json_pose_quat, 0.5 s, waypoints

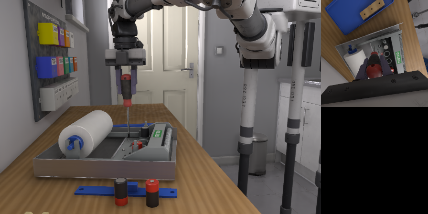R 588 -183 181, -1 0 -100, -80 60 1, 31. Base. Camera 861 565 278, -45 -87 -19, -89 46 -1
{"arm": {"position": [0.588, -0.183, 0.181], "rotation": [0.003, 0.449, -0.894, -0.002], "gripper": 0.031}, "base": [0.000, 0.000, 0.000]}

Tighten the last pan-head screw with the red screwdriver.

{"arm": {"position": [0.587, -0.183, 0.181], "rotation": [0.002, 0.863, -0.506, -0.005], "gripper": 0.021}}
